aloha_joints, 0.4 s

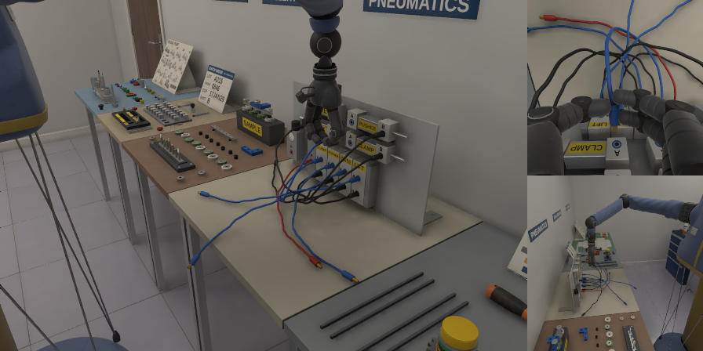R joints 101 53 -117 97 -70 4 51, 780 -429 220, 2 1 -100, 14 99 1, 5, tips 0 -17 158, 15 5 161, -15 15 161. Torso joints 875. Base. Camera 41 -1212 639, 51 74 -43, 82 -58 -3
[1.768, 0.918, -2.042, 1.684, -1.225, 0.066, 0.893, 0.03, 0.000, -0.017, 0.158, 0.015, 0.005, 0.161, -0.015, 0.015, 0.161, 0.875, 0.000, 0.000, 0.000]

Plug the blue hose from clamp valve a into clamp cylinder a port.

[1.736, 0.861, -2.051, 1.578, -1.188, 0.081, 0.857, 0.00, 0.000, -0.008, 0.153, 0.015, -0.002, 0.156, -0.015, 0.006, 0.157, 0.874, 0.000, 0.000, 0.000]
